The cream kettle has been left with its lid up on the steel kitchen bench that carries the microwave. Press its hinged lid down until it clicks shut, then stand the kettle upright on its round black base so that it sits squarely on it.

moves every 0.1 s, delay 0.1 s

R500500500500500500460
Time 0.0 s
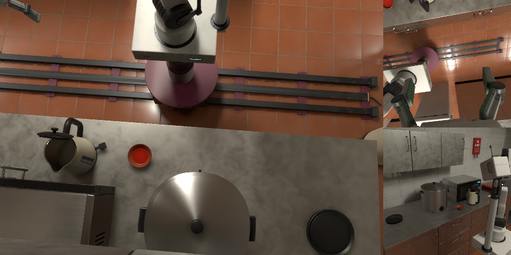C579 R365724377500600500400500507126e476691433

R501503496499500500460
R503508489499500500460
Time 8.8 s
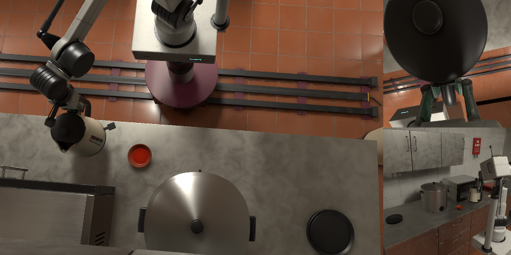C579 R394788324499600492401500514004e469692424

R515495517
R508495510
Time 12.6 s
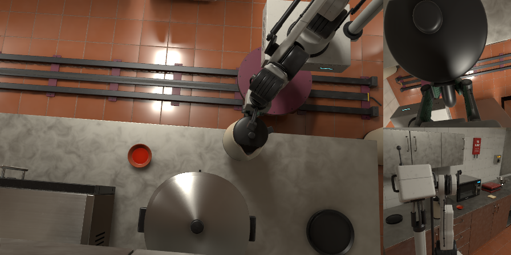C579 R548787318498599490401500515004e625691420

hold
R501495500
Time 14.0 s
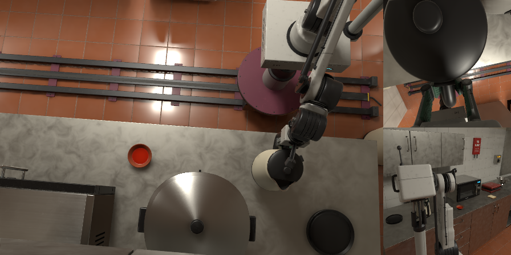C579 R577787287498600490401499515004e621692410

R547495453
R547496453
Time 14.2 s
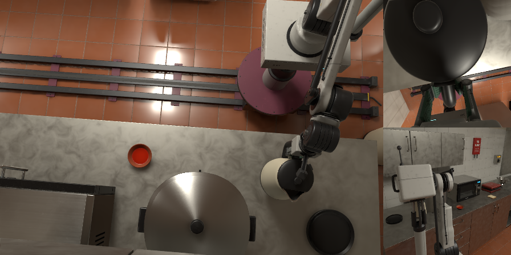C579 R585787279498599490401499515004e621692405

R547496453
R548496452
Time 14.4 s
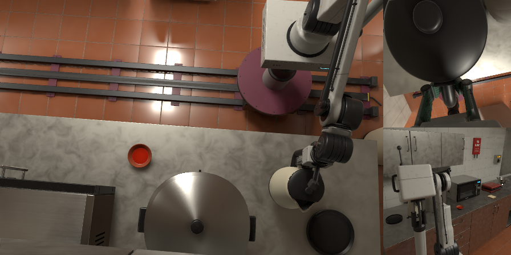C579 R593787271498599490401499515004e621693400

R547495452496499500500
R547495452
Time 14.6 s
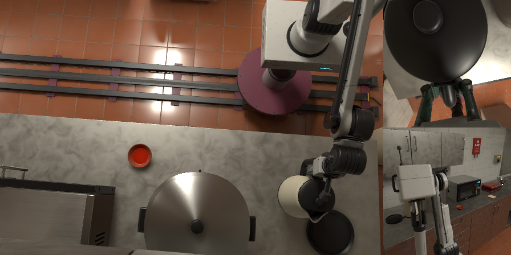C579 R601787263498599490401499515004e621695393

R547495453
R547496453
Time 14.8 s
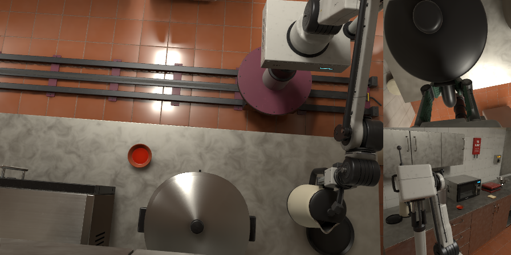C579 R609787255498599489401499515004e622697387

R546499453
R544503455
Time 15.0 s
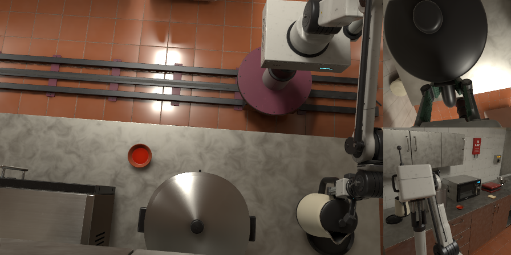C579 R618787246498599489401500515004e624699380

R539508460
R532511467
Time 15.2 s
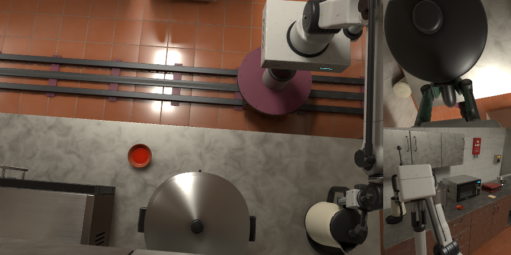C579 R625789239498599489401499514004e626702373

R523511476
R515508484
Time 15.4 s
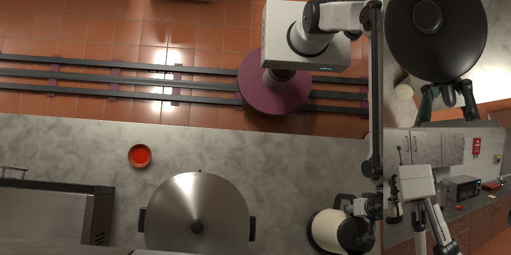C579 R631791233498599489401500514004e627705367

R508503492
hold
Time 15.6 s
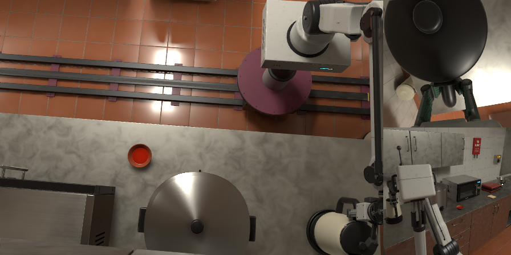C579 R633794230498599489401500514004e628707363

hold
hold
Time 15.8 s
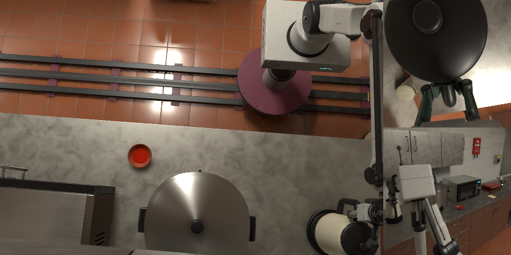C579 R633794230498599489401500514004e629708362

hold
hold
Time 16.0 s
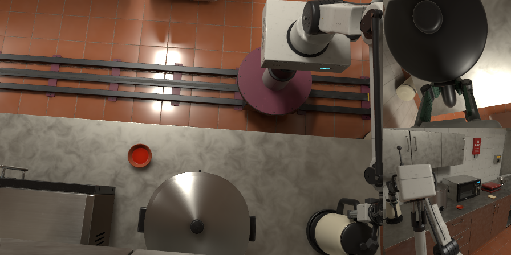C579 R633794230498599489401500514004e629708362

hold
R500494501
